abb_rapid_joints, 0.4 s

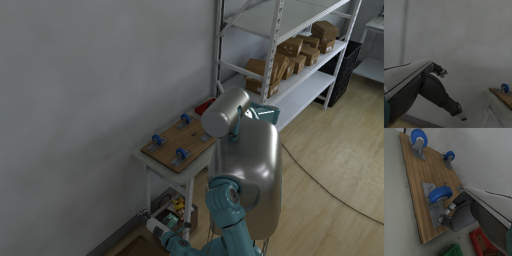R joints -45 48 53 90 97 -58 -56, 253 -610 53, 0 0 -100, 98 22 0, 3, tips 16 34 123, 16 60 124, 6 45 63. L joints -31 33 8 135 90 -21 -8, 362 183 162, 33 -82 -47, -91 -13 -40, 96, tips 15 12 123, 21 -106 124, 4 -106 125. Torso joints 266. Base. Camera 12 957 1316, 19 -76 -63, -97 -24 0
T_ROB_R: MoveAbsJ [-45.1,47.8,52.8,90.4,97.1,-57.7,-56.1], vmax, fine, tool0;
T_ROB_R: g_MoveTo 3.0;
T_ROB_R: Set_thumb [15.6,34.1,123.1];
T_ROB_R: Set_index [15.9,59.5,124.4];
T_ROB_R: Set_middle [6.3,44.7,63.5];
T_ROB_L: MoveAbsJ [-31.1,32.5,8.4,135.3,90.3,-21.1,-8.2], vmax, fine, tool0;
T_ROB_L: g_MoveTo 96.0;
T_ROB_L: Set_thumb [15.1,11.9,123.1];
T_ROB_L: Set_index [21.2,-105.6,124.3];
T_ROB_L: Set_middle [4.1,-106.2,125.3];
Set_torso [265.5];
Set_base [0.0,0.0,0.0];

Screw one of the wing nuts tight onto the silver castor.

T_ROB_R: MoveAbsJ [-43.9,47.6,51.1,89.2,97.0,-56.9,-57.2], vmax, fine, tool0;
T_ROB_R: g_MoveTo 0.0;
T_ROB_R: Set_thumb [16.3,40.5,121.2];
T_ROB_R: Set_index [16.8,53.3,122.4];
T_ROB_R: Set_middle [6.3,44.2,63.8];
